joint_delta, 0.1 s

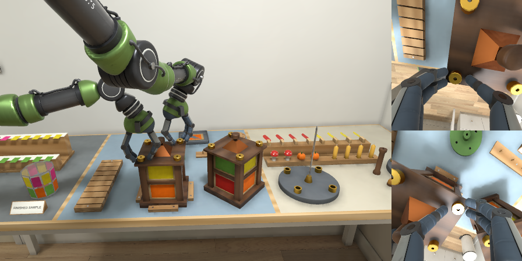R joints -19 37 44 22 -112 37, 584 -17 193, 4 -1 -100, 96 -27 5, 32, tips 0 -25 146, 12 24 146, -12 24 146. L joints -31 -5 103 11 -62 162, 426 -2 192, -3 4 -100, 68 -73 -5, 32, tips 0 25 145, 12 -24 146, -12 -24 146. Torso joints 844. Base. Camera -34 -633 624, 69 60 -42, 64 -77 -4

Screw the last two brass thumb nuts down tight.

R500500500500501501491t500507500i500494500m500494500 L500500500501500499492t500494500i500506500m500506500 B500500500
